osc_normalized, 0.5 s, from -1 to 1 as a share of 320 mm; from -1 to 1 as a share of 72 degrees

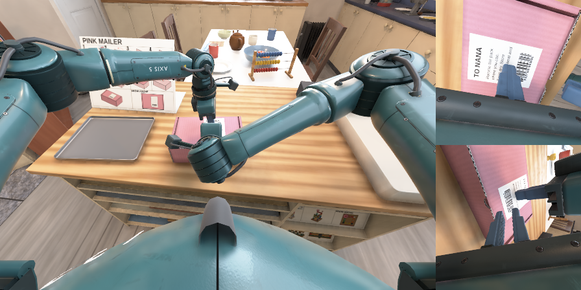R 439 15 926, 80 1 -60, 60 1 80, 14. L 530 19 899, -2 -13 -99, -100 0 2, 0. Base. Head 0 48. Camera 108 0 1273, 67 0 -74, 0 -100 0

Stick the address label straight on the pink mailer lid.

[-0.032, -0.275, 0.200, 0.003, 0.007, -0.003, 0.34, -0.113, 0.000, -0.034, 0.006, -0.001, 0.000, 1.00, 0.000, 0.000, 0.000, 0.000, 0.000]
